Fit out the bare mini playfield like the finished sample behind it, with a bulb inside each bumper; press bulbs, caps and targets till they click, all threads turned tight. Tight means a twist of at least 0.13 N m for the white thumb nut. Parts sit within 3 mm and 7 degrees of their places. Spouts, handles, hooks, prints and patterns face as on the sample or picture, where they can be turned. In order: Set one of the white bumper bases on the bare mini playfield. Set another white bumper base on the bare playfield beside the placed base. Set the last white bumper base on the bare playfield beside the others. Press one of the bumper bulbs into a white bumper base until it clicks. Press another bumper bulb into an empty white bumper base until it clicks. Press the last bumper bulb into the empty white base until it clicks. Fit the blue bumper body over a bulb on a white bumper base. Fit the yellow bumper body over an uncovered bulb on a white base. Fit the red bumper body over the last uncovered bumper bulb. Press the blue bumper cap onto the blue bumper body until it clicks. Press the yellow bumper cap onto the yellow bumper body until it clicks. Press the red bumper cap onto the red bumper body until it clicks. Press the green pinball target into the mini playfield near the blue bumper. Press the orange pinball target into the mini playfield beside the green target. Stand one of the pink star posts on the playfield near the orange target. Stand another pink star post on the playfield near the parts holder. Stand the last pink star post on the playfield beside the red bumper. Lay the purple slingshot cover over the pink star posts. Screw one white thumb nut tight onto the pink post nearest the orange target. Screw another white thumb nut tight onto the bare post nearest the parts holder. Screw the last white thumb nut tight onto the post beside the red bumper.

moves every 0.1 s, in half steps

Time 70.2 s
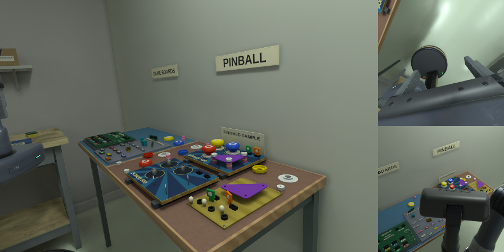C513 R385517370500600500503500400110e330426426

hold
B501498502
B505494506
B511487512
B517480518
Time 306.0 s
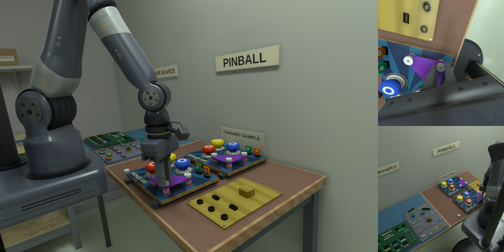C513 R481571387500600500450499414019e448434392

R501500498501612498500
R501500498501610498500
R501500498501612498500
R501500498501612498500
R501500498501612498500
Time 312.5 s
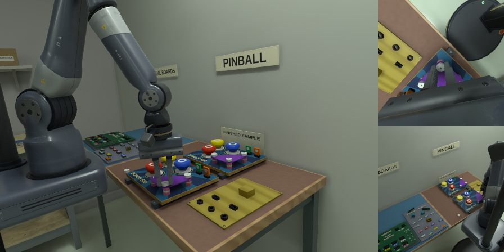C513 R481571387500600500400500500019e449434392

R501500498500612500500
R501500498500610500500
R501500498500610500500
R499500497500612500500
R499500497500612500500
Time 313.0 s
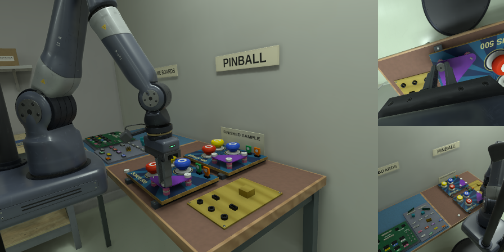C513 R482571387500600500450500587019e449434392

R498500499500604500500
R498500499500566500500
hold
hold
R498500499500500500500
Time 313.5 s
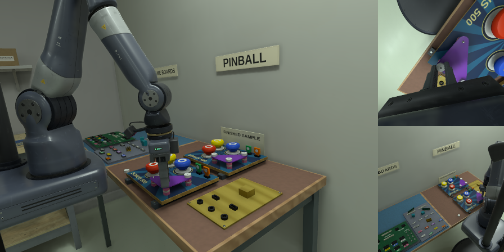C513 R482571386500600500498500600019e449434392

R498500499500492500510
R498500499500454500508
R500500500500412500500
R500498500500392500500
R500498500500390500500
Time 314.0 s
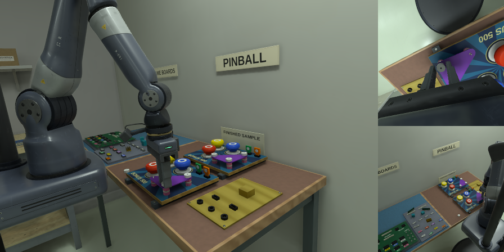C513 R482571386500600500455500590027e449434392

R500500500500388500500
R500500500500388500500
R500500500500388500500
R500500500500388500500
R500500500500388500500
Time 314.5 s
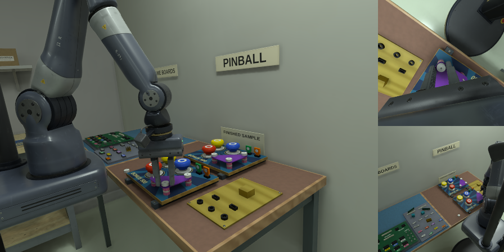C513 R482571386500600500400500496027e449434392

R500498500500388500500
R500498500500390500500
R498500499500388500500
R498500499500388500500
R500500500500388500500
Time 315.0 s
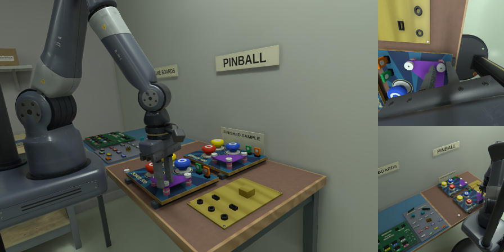C513 R482571386500600500453500412027e449434392

R500500500500388500500
R500500500500390500500
R500498500500390500500
R500498500500388500500
R498500499500388500500
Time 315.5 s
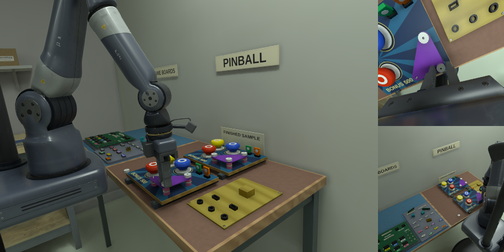C513 R482571386501600500543500410027e448434392

R498500499500388500500
R500500500500388500500
R500500500500388500500
R500500500500388500500
R500498500498388499500
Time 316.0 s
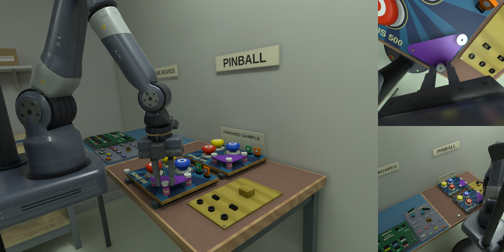C513 R482571386500600501600500503027e449434392

R500498500498388499500
R498500499500390500500
R498500499500388500500
R500500500500404500473
R500500500500480500500
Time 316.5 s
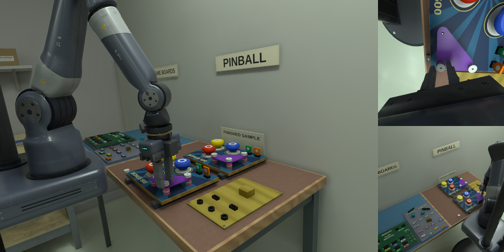C513 R482571386500600500551500586023e449434392

R500500500500564500500
R500500500500604500500
R500500500500612500500
R500500500500614500500
R500500500500612500500
